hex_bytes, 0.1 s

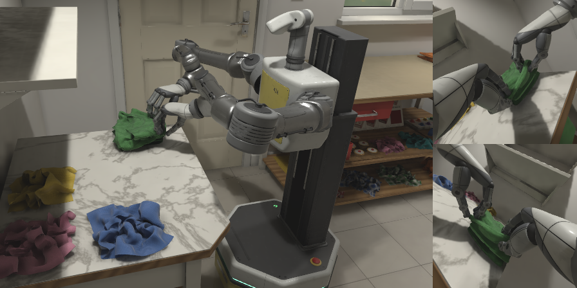R -189 599 1267, -42 82 -39, -60 -57 -56, 8, tips 17 42 133, 25 66 136, 6 66 136, -12 62 131. L -146 598 1159, -39 91 12, 87 41 -27, 8, tips 17 -39 134, 25 -63 135, 6 -63 135, -11 -63 131. Base. Camera 1457, 2 49 87, 100 -5 0

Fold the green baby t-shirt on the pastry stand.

7F77F67F9800800800D607F27C77FD7FF8317FE8068247FD80082D7FE80080B7F8800800800DD57FB82A8047FF7D87FD7FE7D88038007CD800800800800
